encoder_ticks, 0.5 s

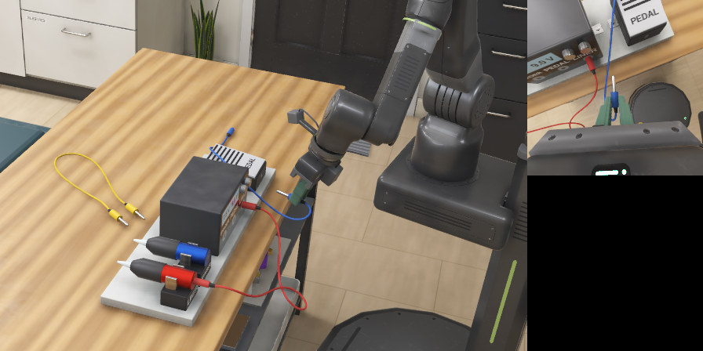R joints -81 35 114 -37 35 117, 248 361 85, 35 -3 -94, -8 -100 0, 12. Torso joints 466. Base. Camera -294 1635 962, 38 -77 -52, -87 -48 8
1126,2441,3350,1628,2448,3375,12,466,0,0,2048

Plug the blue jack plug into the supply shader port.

1083,2548,3151,1676,2475,3181,0,466,0,0,2048
